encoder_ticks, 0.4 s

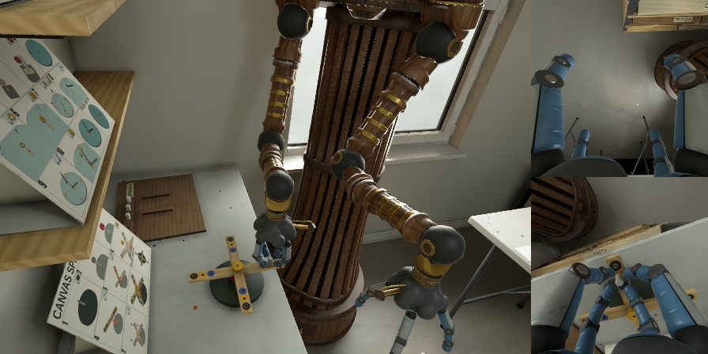R joints 0 15 -32 94 8 -106 52, 575 3 102, -1 0 -100, 95 -31 -1, 30, tips 0 -25 178, 24 0 178, 0 25 178, -25 0 178. L joints -38 35 80 98 -35 -102 41, 603 407 137, 0 0 -100, 0 -100 0, 195, tips 0 110 179, 110 0 179, 0 -110 179, -110 0 179. Torso joints 556. Base. Camera 1212 302 869, -74 -40 -55, -51 85 7
2045,2218,1684,3114,2143,838,2636,30,0,-25,178,24,0,178,0,25,178,-25,0,178,1617,2441,2961,3163,1651,888,2519,195,0,110,179,110,0,179,0,-110,179,-110,0,179,556,0,0,2048

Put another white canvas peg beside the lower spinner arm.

2089,2204,1703,3160,2133,801,2577,34,0,-27,179,27,0,179,0,26,179,-27,0,178,1617,2441,2961,3163,1651,887,2519,195,0,110,179,110,0,179,0,-110,179,-110,0,179,556,0,0,2048
